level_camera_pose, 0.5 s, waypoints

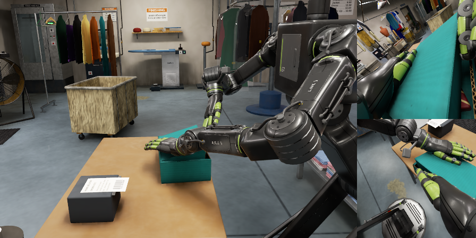R 174 328 994, 60 74 -30, -74 37 -56, 28, tips 56 104 74, 26 142 99, 5 151 104, -17 144 98, -40 123 85. L -35 428 932, -15 92 35, 63 37 -69, 30, tips 55 -103 75, 27 -143 97, 5 -153 102, -18 -145 97, -40 -123 85. Base. Camera 458, -1 28 96, 100 2 0
R544582498560574470426537444028t500500500i500500500m500500500r500500500l500500500 L491607483485592535563537431030t500500500i500500500m500500500r500500500l500500500 B500500500

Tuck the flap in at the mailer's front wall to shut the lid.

R544572509548585477433519429029i500502497m500502498r500502499l500500499 L489612483468588533555546431031t500501501i501500500m499500501r500500501
